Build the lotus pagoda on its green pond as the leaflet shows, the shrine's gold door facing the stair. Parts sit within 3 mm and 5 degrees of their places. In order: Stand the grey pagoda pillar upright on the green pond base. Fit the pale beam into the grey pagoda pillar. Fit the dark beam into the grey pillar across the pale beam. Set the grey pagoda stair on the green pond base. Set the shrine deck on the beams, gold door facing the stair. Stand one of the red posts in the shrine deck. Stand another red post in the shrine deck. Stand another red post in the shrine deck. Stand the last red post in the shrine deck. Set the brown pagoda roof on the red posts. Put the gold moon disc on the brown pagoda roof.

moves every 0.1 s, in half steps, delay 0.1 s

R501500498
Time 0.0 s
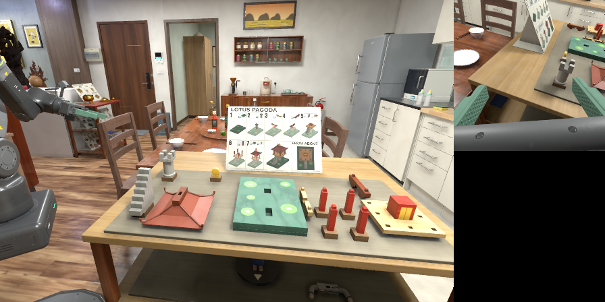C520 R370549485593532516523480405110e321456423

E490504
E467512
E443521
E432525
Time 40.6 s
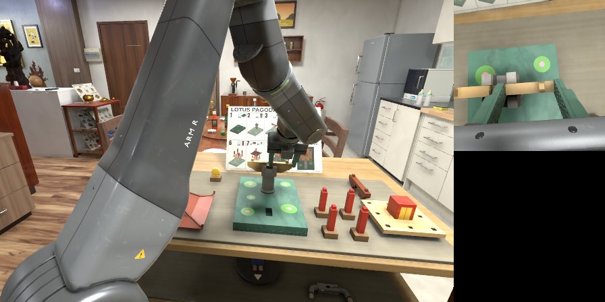C520 R544576423505585552599502487062e500471333

hold
hold
hold
hold
R496498498499500498510
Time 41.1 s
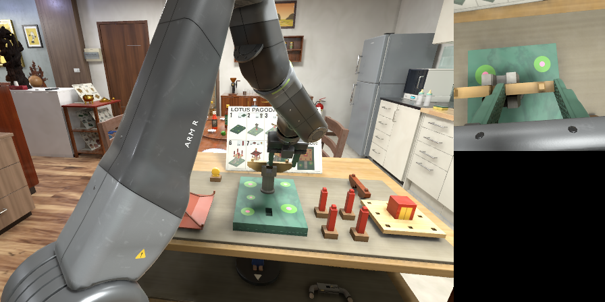C520 R544576423504586551599502488062e500471333

R496498498499500498507
hold
hold
hold
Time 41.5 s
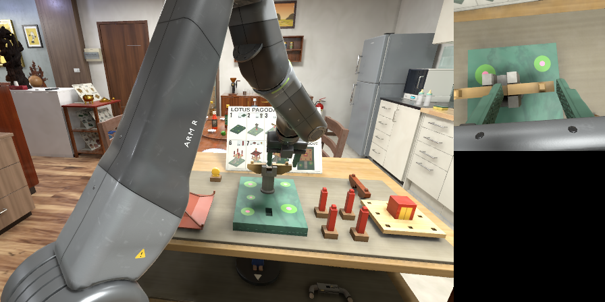C520 R544576423505586550599501488069e499470333

hold
R497484490
R498468481500500500473
R511462476
R527464476
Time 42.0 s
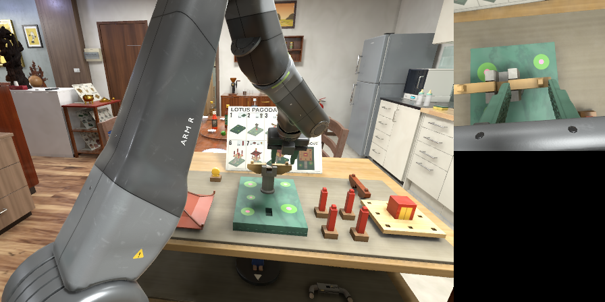C520 R544572420505586550599501488042e498469331

R551476478502500499500
R575490479
R590504482
R597512485
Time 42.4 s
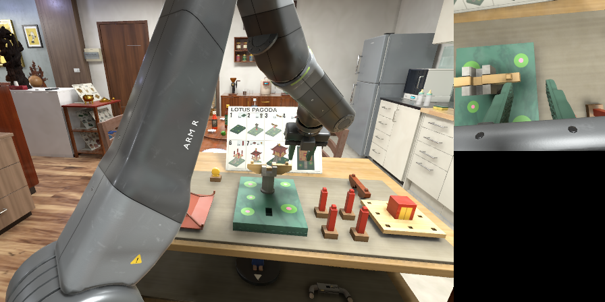C520 R558568416505586551599501488042e501469327

R599518486502500499500
R597520487
R595524489502500499500
R597526490503500498500
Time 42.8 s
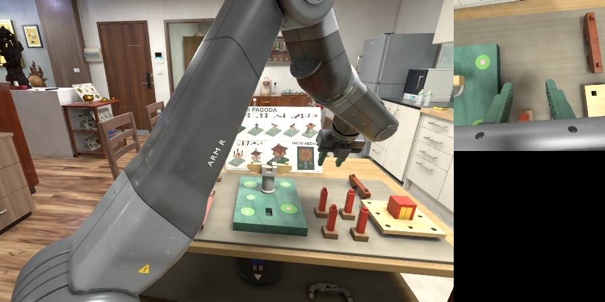C520 R578572413505586551599501488042e515478329

R596530493
R595532494
R587536498
R577538501
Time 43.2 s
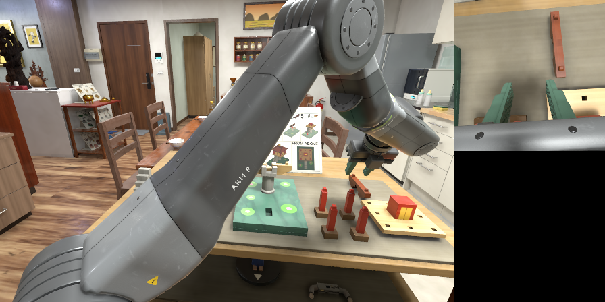C520 R602580412505585552599501489042e530491331

R559538507
R543536509503502498500
R524530511
R509524511
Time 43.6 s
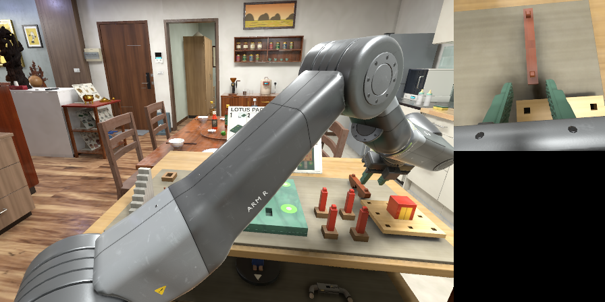C520 R614588414506585553599500488042e541504333

R500516510
R498512507
hold
hold
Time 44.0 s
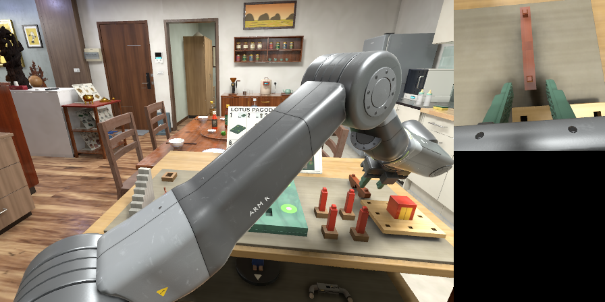C520 R615593416506584553599500488042e543509335

hold
R499498498
R500502500
R499514508
R499528518499500498500
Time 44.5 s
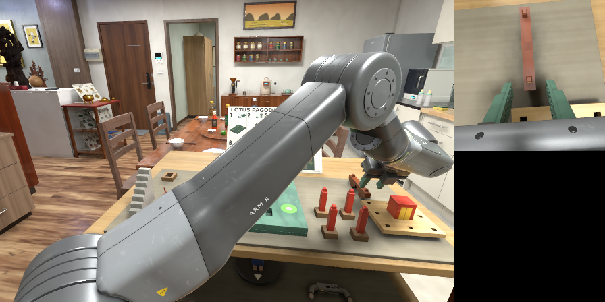C520 R616593416507584553599500488042e543509335

R501536524
R501536524
R500530520
R500520513
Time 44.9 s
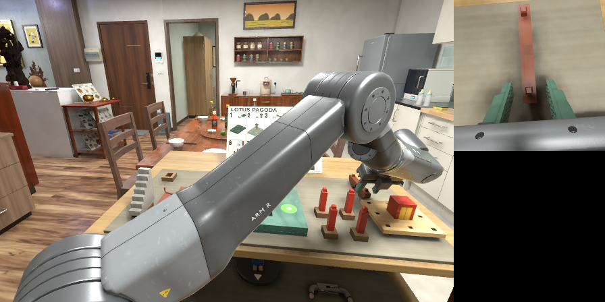C520 R616601421507585553599499488042e545516339

R501512507
R498506504
R498502501
hold
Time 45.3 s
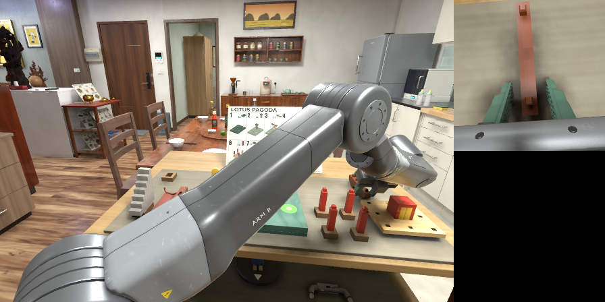C520 R617605424507585553599499488042e546519340

hold
R498498497500500500460
R498498497500500500460
R499496498500500500460
R497496500
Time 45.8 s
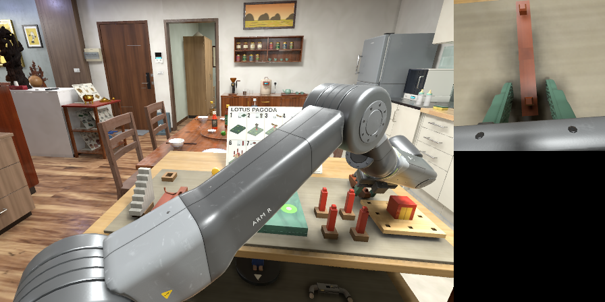C520 R617605424507585553599499488041e546520341

R497498500500500500470
hold
hold
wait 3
R498482497
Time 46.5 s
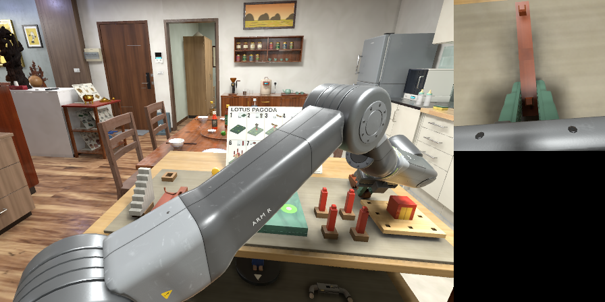C520 R617605424507585553599500488017e546520341

R495464497
R482442496
R466432496
R445428492
